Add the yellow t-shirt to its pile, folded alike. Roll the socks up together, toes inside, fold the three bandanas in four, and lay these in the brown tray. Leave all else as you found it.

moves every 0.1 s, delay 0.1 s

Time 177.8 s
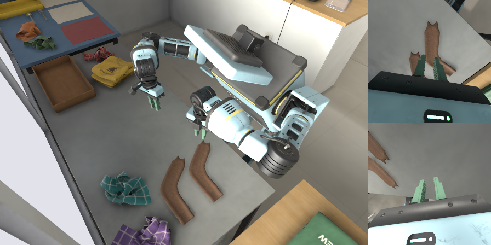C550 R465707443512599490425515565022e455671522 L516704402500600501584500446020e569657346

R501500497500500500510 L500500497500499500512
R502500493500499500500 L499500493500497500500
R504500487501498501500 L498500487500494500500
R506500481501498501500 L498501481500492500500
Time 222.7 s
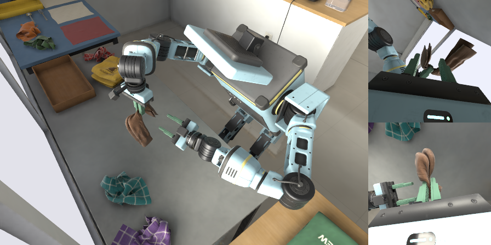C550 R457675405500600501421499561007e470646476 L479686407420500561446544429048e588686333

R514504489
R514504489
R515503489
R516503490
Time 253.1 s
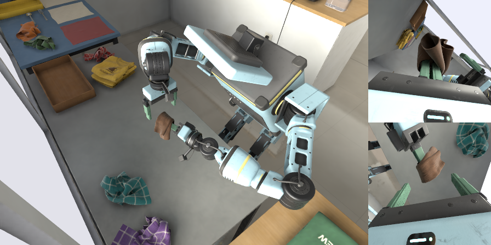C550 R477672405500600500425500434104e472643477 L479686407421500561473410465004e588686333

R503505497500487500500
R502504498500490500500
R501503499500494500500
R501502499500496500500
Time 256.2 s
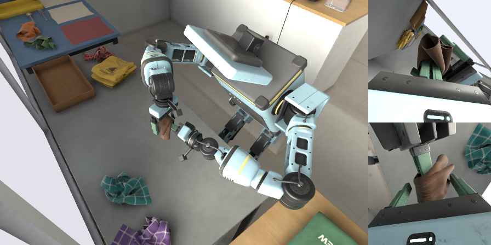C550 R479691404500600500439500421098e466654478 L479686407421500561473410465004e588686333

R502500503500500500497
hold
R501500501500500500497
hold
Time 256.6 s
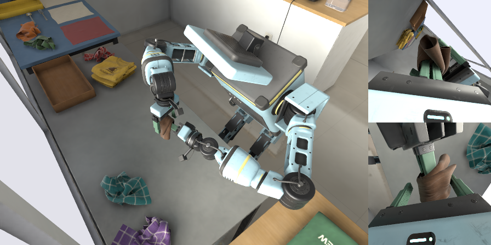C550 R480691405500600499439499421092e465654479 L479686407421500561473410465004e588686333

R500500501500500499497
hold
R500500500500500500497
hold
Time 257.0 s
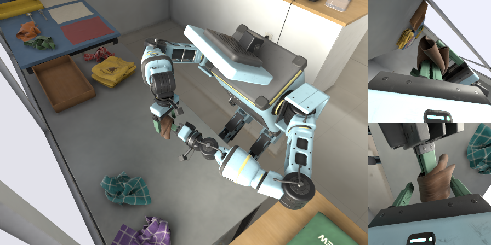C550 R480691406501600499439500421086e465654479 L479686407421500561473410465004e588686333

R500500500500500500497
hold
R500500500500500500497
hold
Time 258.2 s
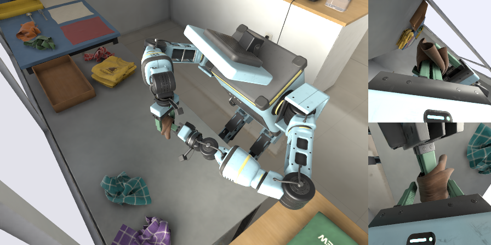C550 R480691406500600499439500421068e465654479 L479686407421500561473410465004e588686333

R500500500500500500497
hold
R501500500500500500497
hold
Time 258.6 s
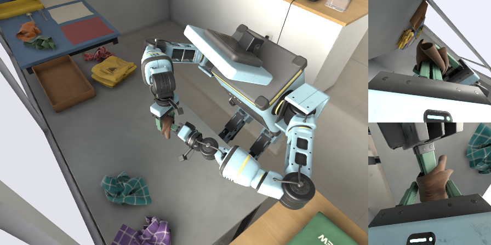C550 R480691406500600499439500421062e465654479 L479686407421500561473410465004e588686333

R501500501500500500497
R500500501
R500500500500500500497
hold
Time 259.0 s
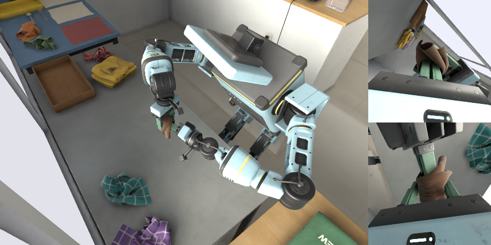C550 R480691406500600499439500421057e465654479 L479686408421500561473410465004e588686333

R501500501501499500497
hold
R501500501500500500497
hold
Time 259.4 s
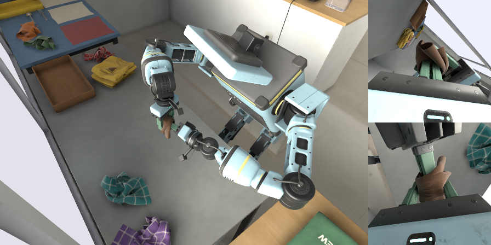C550 R480691406500600500439500421053e465654479 L480686408421500561473410465004e588686333

hold
R502500502
hold
hold
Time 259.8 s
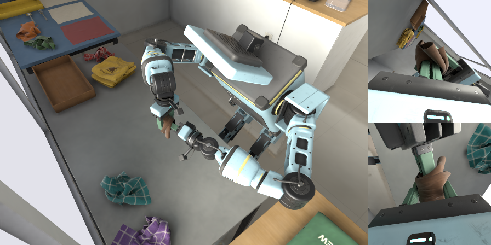C550 R480691406500600499439499421051e465654479 L480686408421500562473410465004e588686333

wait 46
R501500500
R500500500
R500500499
R500500499
R500500499
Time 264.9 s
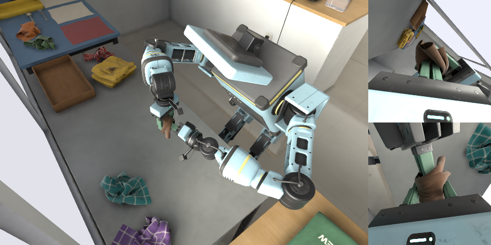C550 R480691405500600499439499421050e465654479 L480686408421500561473410465004e588686333

R499500499
hold
R500500500500500500497
R501500500500500500509
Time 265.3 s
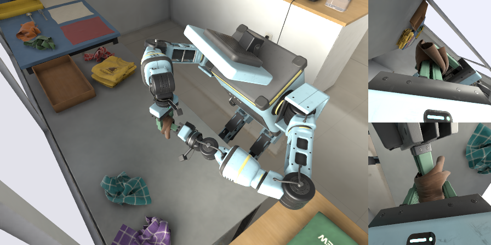C550 R479691405500600499439500421050e466654479 L479686407421500561473410465004e588686333

R501500501500500500497
hold
hold
hold
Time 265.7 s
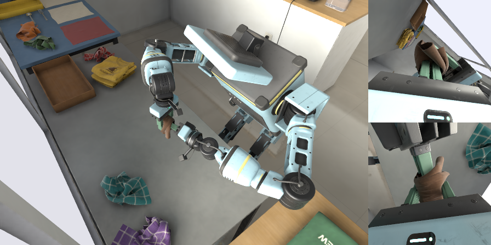C550 R479692405500600499439499421045e466654479 L480686408421500561473410465004e588686333

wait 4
R500500500
R499500499
R499500498
hold
hold
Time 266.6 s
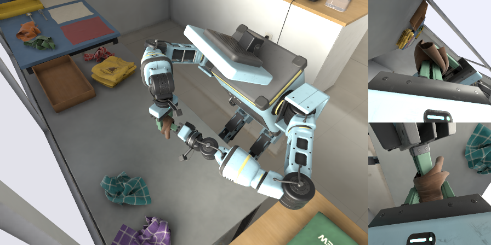C550 R479692404500600499439499421045e466654478 L479686407421500561473410465004e588686333

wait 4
L500500500500500500510
L500500500500500500505
hold
hold
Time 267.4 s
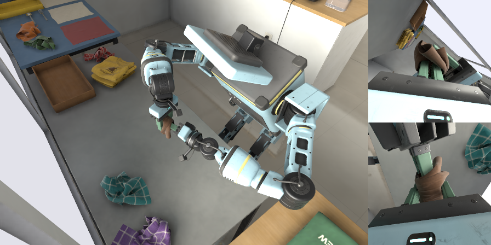C550 R479691404500600499439499421045e466654478 L479686407421500561473410465008e589686333

hold
hold
hold
hold
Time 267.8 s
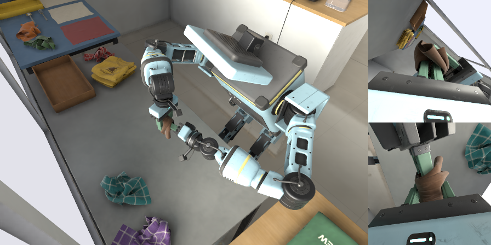C550 R479691404500600499439500421045e466654478 L479686407421500561473410465008e589686333

hold
L501500499
L502500498
L504500497
R499500500 L504500496
L504500496
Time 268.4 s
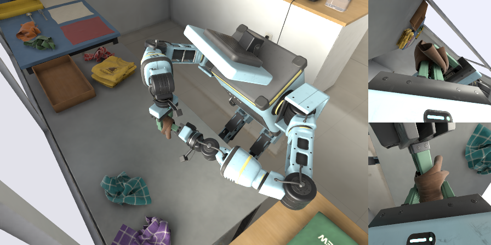C550 R479692404500600499439500421045e466654478 L480686407421500561473410465008e589685333

L504500497
R500500500500500500497 L504500497
R500500500500500500496 L504500497
L504500497
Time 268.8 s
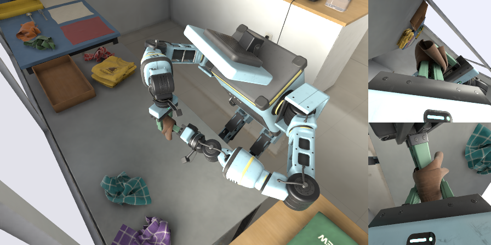C550 R479691404500600499439500421042e466654478 L482686405421500561473410465008e592685332

L504500497
hold
R499500500500500500503
hold
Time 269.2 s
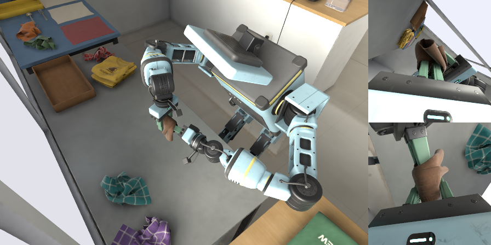C550 R479692404500600499439500421041e466654478 L483686404421500561473410465008e593685332

R500500500
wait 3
R501500499
R502500499
hold
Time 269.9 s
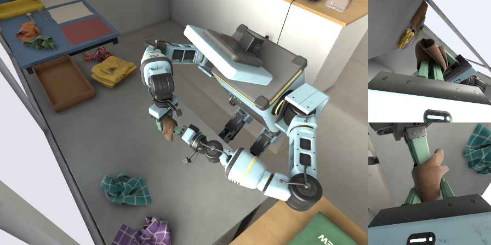C550 R479692404500600499439500421044e466654478 L483686404421500561473410465008e593685332

hold
hold
R500500499500500500497
hold
R500500500500500500497
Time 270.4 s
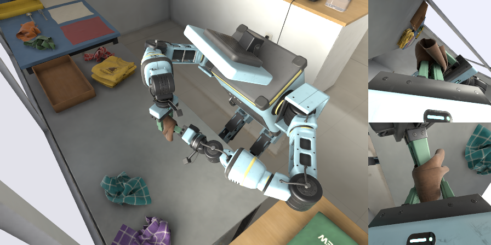C550 R479691404500600499439500421042e466654478 L483686404421500561473410465008e593685332

hold
R500500500500500500497
hold
hold
hold
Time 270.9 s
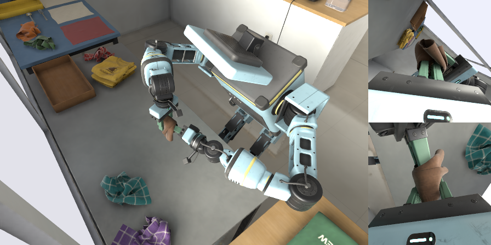C550 R479692404500600500439500421038e466654477 L483686404421500561473410465008e593685332

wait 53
L500500500
L501500499
L502500499
L502500499
L502500498
R499500500499500500497 L502500498
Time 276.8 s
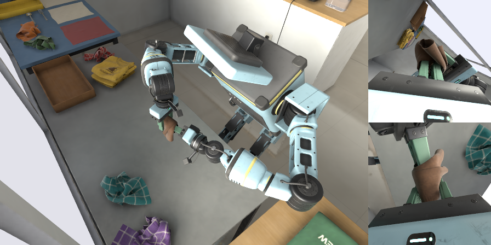C550 R479692404500600500439500421038e466654477 L484686404421500561473410465008e594685331

hold
R500500500500500500497
hold
R501500500500500500497
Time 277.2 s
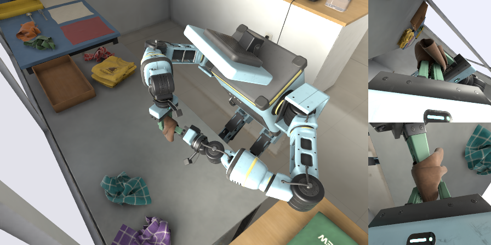C550 R479692404501600499439500421034e466654478 L484686404421500561473410465008e595685331

hold
R500500500500500500497 L500500500
hold
R501500500500500500497
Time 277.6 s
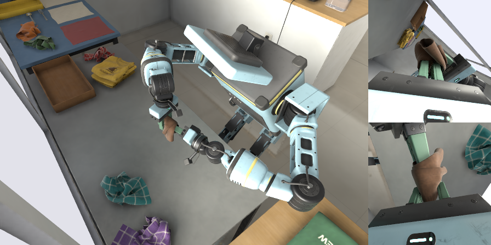C550 R479692404501600499439500421031e466654478 L484686404421500561473410465008e595685331

hold
R501500500500500500497
hold
R501500499500500500497
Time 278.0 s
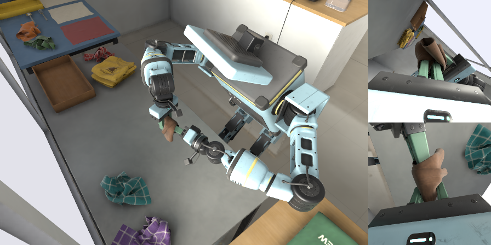C550 R479692404500600499439500421027e466654478 L484686403421500561473410465008e595685331

hold
R501500500500499500497
hold
R501500500500500500497
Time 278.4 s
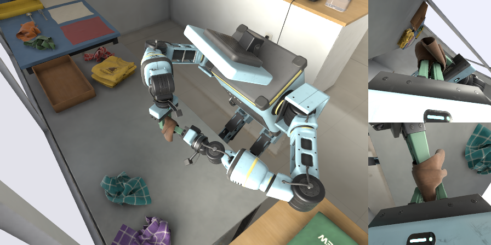C550 R479692404500600500439500421024e466654477 L484686403421500561473410465008e595685331

hold
R501500499
hold
hold
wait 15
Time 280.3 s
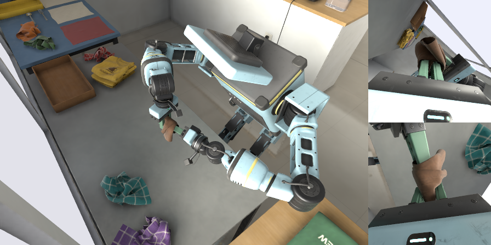C550 R479692404500600500439500421023e466654477 L484686403421500561473410465008e595685331

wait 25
L500500501501500499500
L501500500503500498500
R501500500500499500497 L502500499504500497500
L502500499504500497500
R500500500500500500497 L502500499504500497500
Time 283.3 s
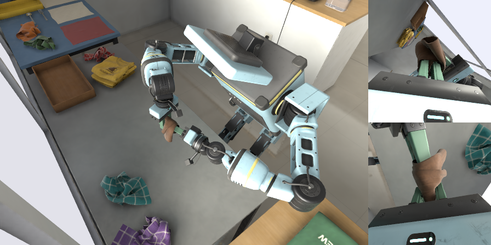C550 R479692404500600500439500421021e466654477 L485686403420500561471413461008e596685331

L502500498504500497500
R500500500500500500497 L502500498503500497500
L502500498503500497500
R499500500500500500497 L503500498504500497500
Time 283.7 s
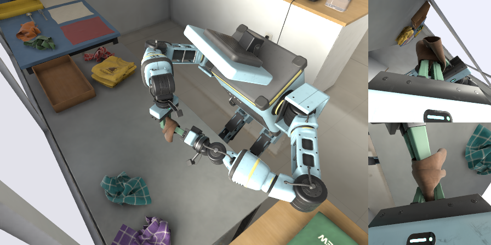C550 R479692404500600500439500421017e466654477 L486686402420500561467416457008e597685331

L503500497504500497500
R500500500500500500497 L502500497504500497500e503504500
L502500498503500498500
L502500499502500498500
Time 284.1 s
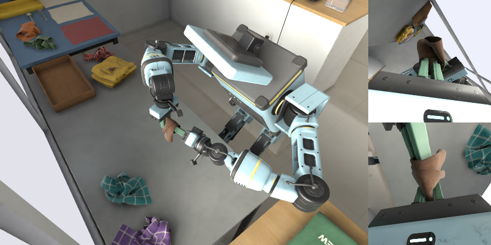C550 R479692404500600500439500421014e466654477 L487686402421500561463420452008e598685330

hold
L500500500
hold
hold
hold
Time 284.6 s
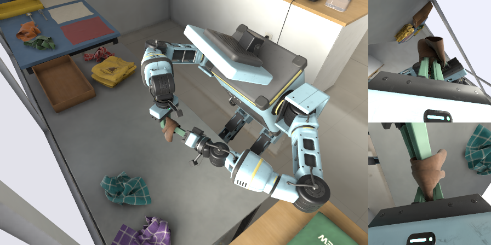C550 R479692404500600500439500421014e466654477 L487686401421501561462422451008e599685330

L501500499501500500500
L502500498502500499500
L503500498
L503500498502500499500
L503500498502500498500
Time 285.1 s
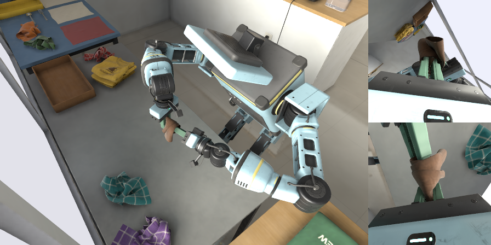C550 R479692404500600500439500421014e466654477 L488686401421500561461423449008e599685330

L503500497502500498500
R500500500500500500497 L503500498502500499500
L503500498502500499500
L503500498
